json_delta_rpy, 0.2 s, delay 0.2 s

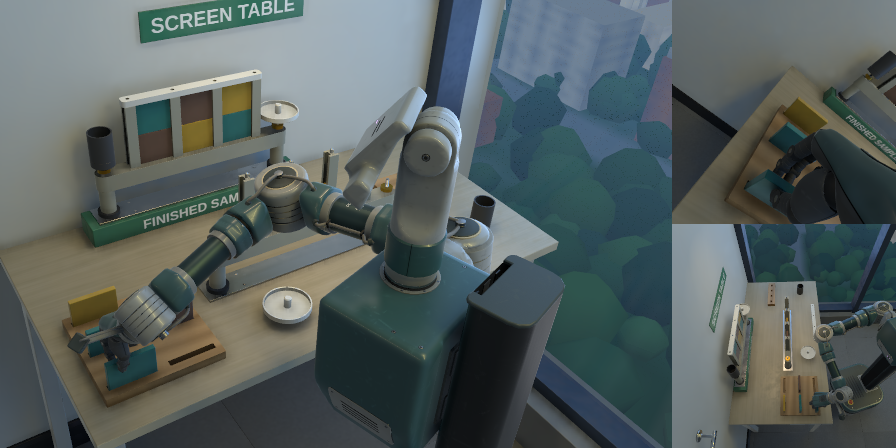R 523 140 76, 3 0 -100, 96 -29 3, 7, tips 15 36 124, 24 58 126, 6 58 125, -10 40 63, -21 39 56. Base. Camera -298 678 1073, 47 -67 -58, -78 -62 7

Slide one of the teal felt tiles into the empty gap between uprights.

{"arm": {"position": {"x": -0.6, "y": -29.2, "z": 28.0}, "grip": 0.00, "ring": {"ring_x": 0.1, "ring_y": -0.1, "ring_z": -1.3}, "little": {"little_x": -0.4, "little_y": -0.2, "little_z": -1.2}}}
